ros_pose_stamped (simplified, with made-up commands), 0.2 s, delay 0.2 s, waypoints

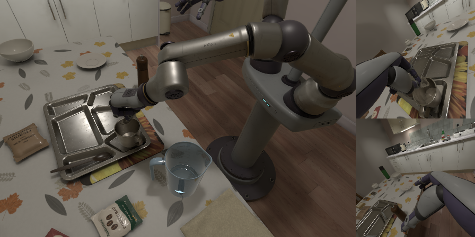R 454 -194 1076, 73 31 -61, 37 -93 -3, 106, tips 16 -12 136, 28 115 137, 6 116 138, -18 116 134. L 751 140 881, 13 -12 -98, -88 45 -17, 0, tips 15 -45 135, 23 -53 135, 6 -33 80, -11 -27 70. Camera 738 618 1379, -22 -64 -74, -96 26 7
right_pose: {position: {x: 0.4545, y: -0.1938, z: 1.0756}, orientation: {x: -0.884, y: -0.162, z: -0.429, w: 0.095}}
right_gripper: {position: 0.1056}
right_thumb: {thumb_x: 0.0164, thumb_y: -0.0122, thumb_z: 0.1357}
right_index: {index_x: 0.0284, index_y: 0.1147, index_z: 0.1373}
right_middle: {middle_x: 0.0055, middle_y: 0.1158, middle_z: 0.1379}
right_ring: {ring_x: -0.0176, ring_y: 0.1158, ring_z: 0.1339}
left_pose: {position: {x: 0.7509, y: 0.1400, z: 0.8815}, orientation: {x: -0.518, y: 0.851, z: -0.085, w: 0.025}}
left_gripper: {position: 0.0000}
left_thumb: {thumb_x: 0.0148, thumb_y: -0.0449, thumb_z: 0.1355}
left_index: {index_x: 0.0226, index_y: -0.0530, index_z: 0.1355}
left_middle: {middle_x: 0.0055, middle_y: -0.0328, middle_z: 0.0796}
left_ring: {ring_x: -0.0110, ring_y: -0.0273, ring_z: 0.0698}

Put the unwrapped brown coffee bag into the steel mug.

right_pose: {position: {x: 0.4545, y: -0.1937, z: 1.0757}, orientation: {x: -0.883, y: -0.163, z: -0.429, w: 0.095}}
left_pose: {position: {x: 0.7510, y: 0.1397, z: 0.8773}, orientation: {x: -0.518, y: 0.851, z: -0.085, w: 0.025}}
left_thumb: {thumb_x: 0.0181, thumb_y: -0.0610, thumb_z: 0.1295}
left_index: {index_x: 0.0216, index_y: -0.0413, index_z: 0.1294}
left_middle: {middle_x: 0.0055, middle_y: -0.0316, middle_z: 0.0776}
left_ring: {ring_x: -0.0110, ring_y: -0.0273, ring_z: 0.0700}
